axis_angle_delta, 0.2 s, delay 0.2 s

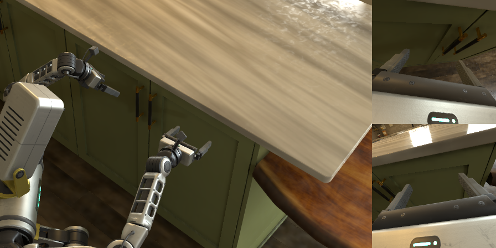R 589 186 859, 59 78 -22, 80 -60 0, 110. L 315 502 821, 65 28 -71, 46 -89 6, 110. Camera 364 -1039 2117, 12 71 -69, 99 -10 6

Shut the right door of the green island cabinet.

done
